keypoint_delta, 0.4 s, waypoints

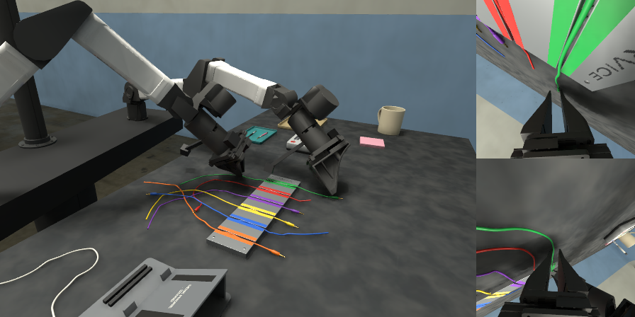R 11 344 705, 70 71 11, 39 -51 76, 12. L 222 341 612, 56 61 -56, 18 57 80, 17. Camera 361, 1 40 92, 100 -2 0

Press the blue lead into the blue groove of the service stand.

R499474485493504491494508493 L495492508498507511498511508
